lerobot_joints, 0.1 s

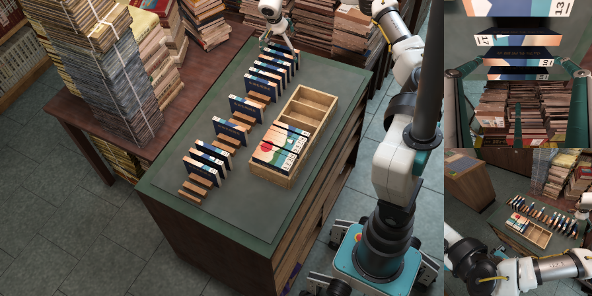R joints 107 53 -112 62 -95 84 -141, 653 -504 114, 0 -29 -96, 87 -48 15, 160, tips 0 -89 199, 76 45 199, -71 41 200. Torso joints 276. Base. Camera -18 717 1397, 40 -42 -81, -84 -52 -15
{"j1.pos": 106.8, "j2.pos": 52.6, "j3.pos": -112.0, "j4.pos": 62.0, "j5.pos": -95.1, "j6.pos": 83.8, "j7.pos": -140.6, "grip.pos": 91, "thumb_x.pos": 0.0, "thumb_y.pos": -88.6, "thumb_z.pos": 199.2, "index_x.pos": 75.7, "index_y.pos": 45.1, "index_z.pos": 198.6, "middle_x.pos": -71.3, "middle_y.pos": 41.4, "middle_z.pos": 199.8, "t1.pos": 276.2, "forward.pos": 0.0, "left.pos": 0.0, "turn_left.pos": 0.0}

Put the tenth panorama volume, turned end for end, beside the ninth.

{"j1.pos": 107.0, "j2.pos": 52.6, "j3.pos": -111.9, "j4.pos": 61.9, "j5.pos": -95.0, "j6.pos": 84.1, "j7.pos": -140.7, "grip.pos": 84, "thumb_x.pos": 0.0, "thumb_y.pos": -81.6, "thumb_z.pos": 201.9, "index_x.pos": 67.5, "index_y.pos": 37.8, "index_z.pos": 202.8, "middle_x.pos": -67.4, "middle_y.pos": 38.9, "middle_z.pos": 203.0, "t1.pos": 276.2, "forward.pos": 0.0, "left.pos": -0.1, "turn_left.pos": 0.0}
